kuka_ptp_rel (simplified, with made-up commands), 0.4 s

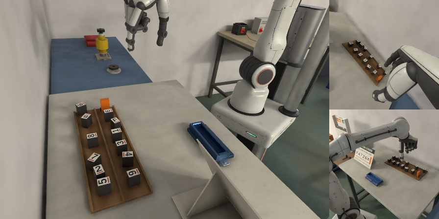R joints 32 -11 101 3 67 -57, 522 -194 1118, 2 -4 -100, 100 -1 2, 63, tips 22 9 177, 21 125 178, 9 62 105, -14 57 94, -30 56 85. Torso joints 393. Base. Camera 966 332 1316, -61 -58 -54, -72 69 7

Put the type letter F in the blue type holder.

PTP_REL {A1 -4.38, A2 -2.32, A3 7.31, A4 2.27, A5 -14.11, A6 6.78}
GRIP(38.4)
SET_thumb({thumb_x 0.0, thumb_y 12.3, thumb_z 0.0})
SET_index({index_x 0.0, index_y -15.3, index_z -0.1})
